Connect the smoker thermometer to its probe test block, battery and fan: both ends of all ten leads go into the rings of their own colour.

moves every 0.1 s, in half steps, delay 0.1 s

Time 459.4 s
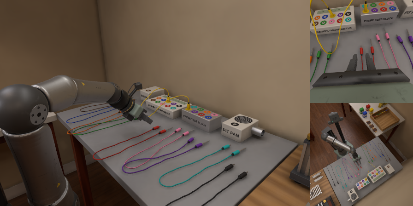C521 R491602460554572544562500422026e434539350

R502502502500500498500
R505506505502500496500
R513514510507500491500
R524520517514502484500
R526530521514500482500
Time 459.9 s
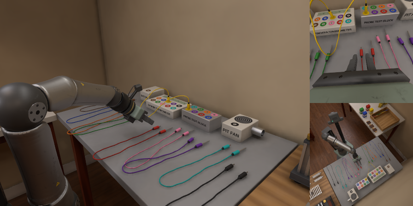C521 R494604462558567546562500422026e433538352

R523538523510500487500
R520538519505500495500
R511530509
R504518502502500500496
R500510500
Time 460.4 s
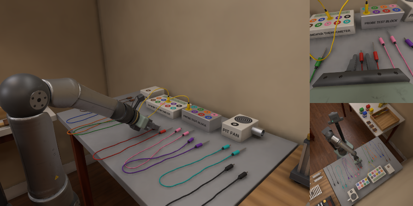C521 R499612466563559550562500422024e429536363

R500506500500500500478
hold
hold
hold
R498498500
R494490497501500506500
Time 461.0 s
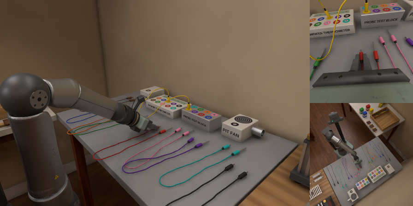C521 R499613466563559550562500422011e429536364

R493478493502502516500e514506468
R493474491504504531500e532508458
R493474493507506541500e542510457
R491470493509514554500e547512464
R487464492515528570500e552512474
